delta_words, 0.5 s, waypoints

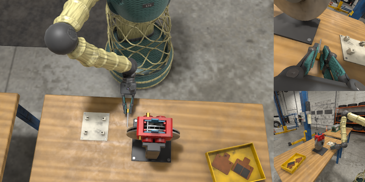R -55 1404 442, -3 56 -83, -100 0 4, 16. Base. Camera 1435, -1 93 36, 100 1 0

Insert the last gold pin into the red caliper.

R right 2 up 30 away 3 tipaway 0 close 16 B500500500
